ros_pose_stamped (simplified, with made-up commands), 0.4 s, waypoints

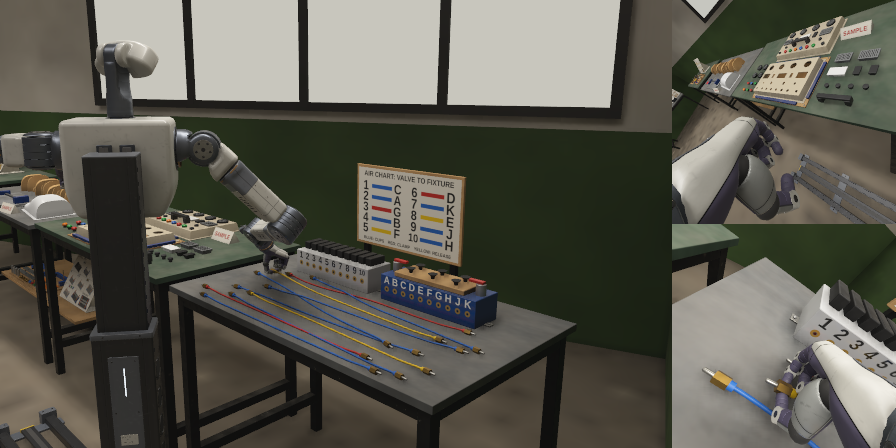R 468 -442 15, 8 6 -100, 57 -82 0, 2, tips 17 33 108, 19 55 108, 6 44 64, -9 41 57, -21 40 52. L 503 252 317, 0 0 -100, -100 0 0, 15, tips 17 -25 106, 17 -68 107, 6 -44 74, -10 -40 66, -21 -39 60. Base. Camera -1789 -329 728, 96 -15 -22, -15 -99 0
right_pose: {position: {x: 0.4680, y: -0.4421, z: 0.0151}, orientation: {x: -0.954, y: -0.296, z: -0.048, w: 0.015}}
right_gripper: {position: 0.0015}
right_thumb: {thumb_x: 0.0172, thumb_y: 0.0329, thumb_z: 0.1079}
right_index: {index_x: 0.0189, index_y: 0.0551, index_z: 0.1076}
right_middle: {middle_x: 0.0063, middle_y: 0.0438, middle_z: 0.0643}
right_ring: {ring_x: -0.0094, ring_y: 0.0407, ring_z: 0.0572}
right_little: {little_x: -0.0212, little_y: 0.0403, little_z: 0.0519}
left_pose: {position: {x: 0.5027, y: 0.2524, z: 0.3166}, orientation: {x: 0.707, y: -0.707, z: -0.001, w: 0.000}}
left_gripper: {position: 0.0154}
left_thumb: {thumb_x: 0.0170, thumb_y: -0.0255, thumb_z: 0.1063}
left_index: {index_x: 0.0172, index_y: -0.0683, index_z: 0.1074}
left_middle: {middle_x: 0.0065, middle_y: -0.0435, middle_z: 0.0744}
left_ring: {ring_x: -0.0100, ring_y: -0.0398, ring_z: 0.0662}
left_little: {little_x: -0.0210, little_y: -0.0387, little_z: 0.0595}
base: {forward: 0.0000, left: 0.0000, turn_left: 0.000}

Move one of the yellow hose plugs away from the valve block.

right_pose: {position: {x: 0.4440, y: -0.3892, z: 0.0195}, orientation: {x: -0.954, y: -0.296, z: -0.047, w: 0.014}}
right_gripper: {position: 0.0000}
right_thumb: {thumb_x: 0.0214, thumb_y: 0.0597, thumb_z: 0.0872}
right_index: {index_x: 0.0249, index_y: 0.0280, index_z: 0.0856}
right_middle: {middle_x: 0.0063, middle_y: 0.0448, middle_z: 0.0623}
right_ring: {ring_x: -0.0104, ring_y: 0.0417, ring_z: 0.0562}
right_little: {little_x: -0.0213, little_y: 0.0412, little_z: 0.0510}
left_pose: {position: {x: 0.5017, y: 0.2535, z: 0.3169}, orientation: {x: 0.707, y: -0.707, z: 0.000, w: 0.000}}
left_gripper: {position: 0.0161}
left_thumb: {thumb_x: 0.0164, thumb_y: -0.0246, thumb_z: 0.1063}
left_index: {index_x: 0.0170, index_y: -0.0687, index_z: 0.1070}
left_middle: {middle_x: 0.0065, middle_y: -0.0435, middle_z: 0.0746}
left_ring: {ring_x: -0.0100, ring_y: -0.0397, ring_z: 0.0662}
left_little: {little_x: -0.0206, little_y: -0.0388, little_z: 0.0596}
base: {forward: 0.0001, left: 0.0001, turn_left: 0.000}
